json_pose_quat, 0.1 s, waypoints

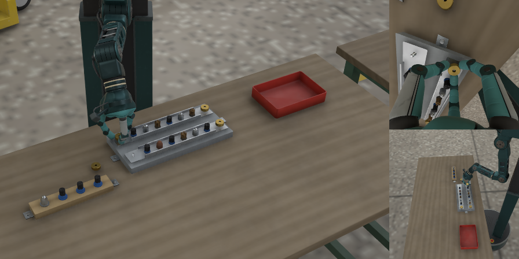R 335 8 44, -1 0 -100, -95 -32 1, 24, tips 0 -20 153, 17 10 153, -18 11 153. Base. Camera 1784 60 1229, -77 9 -63, 8 100 4
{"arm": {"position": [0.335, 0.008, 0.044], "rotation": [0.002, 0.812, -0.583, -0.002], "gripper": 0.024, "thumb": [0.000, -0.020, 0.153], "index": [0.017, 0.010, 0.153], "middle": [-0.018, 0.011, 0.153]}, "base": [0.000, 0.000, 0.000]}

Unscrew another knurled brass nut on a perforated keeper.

{"arm": {"rotation": [0.001, 0.824, -0.566, 0.000], "gripper": 0.007, "thumb": [0.000, -0.015, 0.151], "index": [0.011, 0.006, 0.150], "middle": [-0.013, 0.007, 0.150]}}
